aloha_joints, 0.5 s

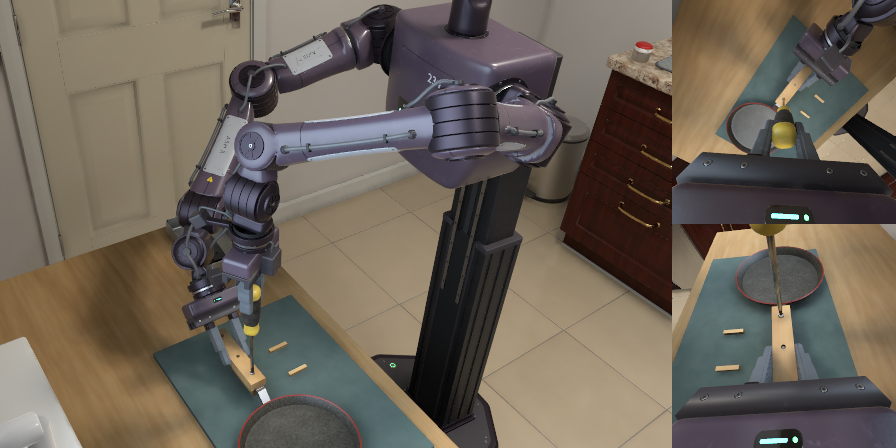R joints 75 9 -115 53 -22 36 -124, 564 91 55, -8 73 -68, 99 10 0, 30. L joints 118 22 -128 84 -66 28 -82, 558 150 241, 0 0 -100, -78 -62 0, 29. Torso joints 828. Base. Camera 925 927 1042, -45 -67 -60, -86 51 7
[2.055, 0.376, -2.227, 1.465, -1.151, 0.489, -1.423, 0.26, 1.309, 0.161, -2.004, 0.925, -0.385, 0.622, -2.172, 0.27, 0.828, 0.000, 0.000, 0.000]

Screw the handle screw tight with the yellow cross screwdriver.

[2.089, 0.368, -2.258, 1.478, -1.129, 0.521, -2.225, 0.00, 1.313, 0.165, -2.003, 0.933, -0.387, 0.619, -2.171, 0.00, 0.827, 0.000, 0.000, 0.000]
